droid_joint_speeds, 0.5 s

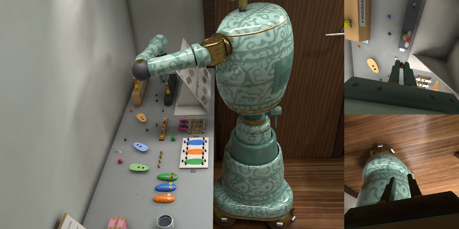R joints 6 36 -79 45 -81 27 -156, 52 -325 470, -23 30 -93, -80 -60 1, 30. L joints 86 51 -85 118 118 -110 47, 417 215 967, -1 1 -100, -81 -58 0, 11. Torso joints 340. Base. Camera -776 1351 1866, 59 -58 -56, -75 -66 -11

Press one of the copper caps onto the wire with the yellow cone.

[0.00, 0.00, 0.00, 0.00, 0.00, 0.00, 0.00, 0.73, 0.07, -0.37, -0.03, -0.31, 0.03, -0.03, 0.07, 1.00, 0.000, 0.000, 0.000, 0.000]
